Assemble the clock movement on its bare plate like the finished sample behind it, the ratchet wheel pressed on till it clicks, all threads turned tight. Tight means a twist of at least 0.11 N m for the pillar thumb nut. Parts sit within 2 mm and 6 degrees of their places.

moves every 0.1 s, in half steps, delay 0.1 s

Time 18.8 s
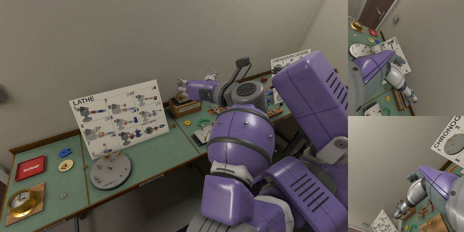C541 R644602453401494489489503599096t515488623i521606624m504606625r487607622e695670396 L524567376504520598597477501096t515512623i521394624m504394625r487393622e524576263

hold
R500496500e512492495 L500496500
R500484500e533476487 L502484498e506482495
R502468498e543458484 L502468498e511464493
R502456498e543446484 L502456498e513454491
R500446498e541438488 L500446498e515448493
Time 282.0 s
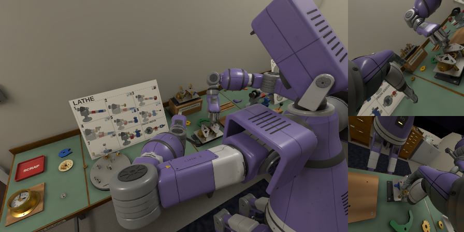C541 R559657422503600493496493400015t514532624i524560625m506562625r490540566e626606436 L512646394497589546492545411096t515512623i524395624m506394625r490460566e487582287

Rt501503500i500495500m500501500
Rt501504499i499497499m500497499
Rt502518494i498491496m500491496r500500497
Rt504530486i496485493m499484492
R500502500500502500500t503525489i497487494m499486493r500500497
R500500500500520500500t502522491i497488496m500487495r500500497
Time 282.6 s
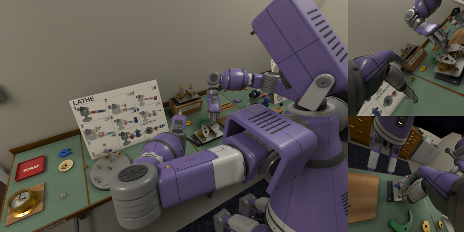C541 R560657422503600493496493400008t515536623i524557625m506561625r490540564e626606436 L512646394497589546492545411096t515512623i524395624m506394625r490460566e487582287

R500500500500540500500i498488495r500500497e545502508
R502500500500550500500t502525489i497486495m500486494r500500497
R502500500500548500500t503524490i497488495r500500497
R500502500500530500500t505527488i497487495m499484492
Rt508530486i497487494m500482491r500501497
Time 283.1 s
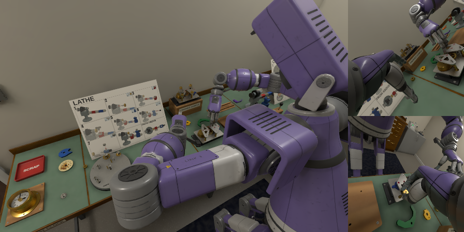C541 R560657422501600493464494407007t512536623i523555625m506561625r490540560e637607438 L512646394497589546492545411096t515512623i524395624m506394625r490460566e487582287

R498502500500502500500t509532484i497486493m499481490
hold
R498500500i497487494r500501499
Ri497486493m504486493
hold
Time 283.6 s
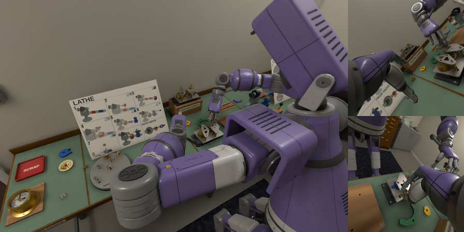C541 R560657422500600493459493409003t511538622i524555624m500557623r490542557e638607438 L512646394497589546492545411096t515512623i524395624m506394625r490460566e487582287

Ri496485493r499501499
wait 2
Rt506524490i497488495m503487494
Rt502508497i499496498m501496498
Rt500499500i501500500m499500500
Rt500499500i500501500m498501500
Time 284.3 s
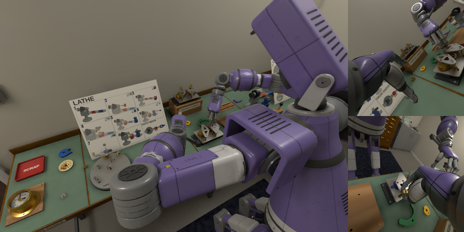C541 R560657422500600493459493409005t512537623i525555625m504558625r489543556e638607438 L512646394497589546492545411096t515512623i524395624m506394625r490460566e487582287

Rt500499500i500502500m499502500
Rt500499500i499503500m500503500
Rt501496500i500507500m500505500r501499502
Rt503495500i500508500m502506500r501499505
Rt503495501i499506501m503503501r500499506
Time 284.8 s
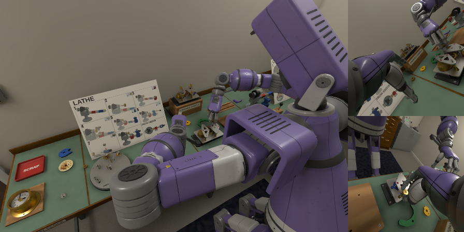C541 R560657421500600493459493409013t512533623i525559625m502562624r489543556e638607438 L512646394497589546492545411096t515512623i524395624m506394625r490460566e487582287

Rt502498501m503501501r500499505
Rm503499501r500499505
Ri500499500r500499504
Ri500499500m501500500r500499503
hold
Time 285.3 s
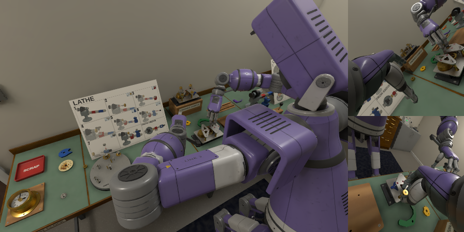C541 R560657421500600493459493409021t514529624i524565626m506564625r490541564e638607438 L512646394497589546492545411096t515512623i524395624m506394625r490460566e487582287

Rm501501500r500500501
R502500500500496500500t501499500i500501500
R502500502500480500500
R500502502500460500500m500501500
R498502500500450500500
R500500500500452500500
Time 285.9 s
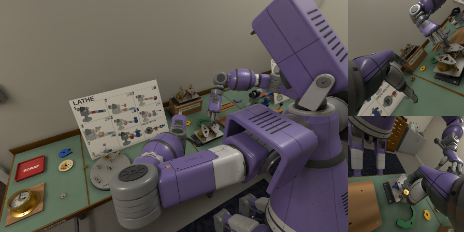C541 R560657422501600493473493404022t515528624i524565626m507565625r490540566e634607438 L512646394497589546492545411096t515512623i524395624m506394625r490460566e487582287

R502500500500470500500
Rm499501500
R500500500500498498500
hold
hold
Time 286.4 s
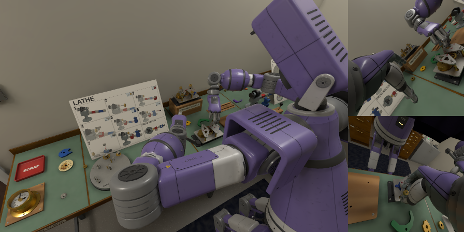C541 R560657422503600493496493400023t515528624i524566626m506566625r490540566e627607436 L512646394497589546492545411096t515512623i524395624m506394625r490460566e487582287

Rt500507500m498493500
Rt502520497m499487494
Rt503520496m499487494
Rt503519495m500487493
Rt503526490m500487493
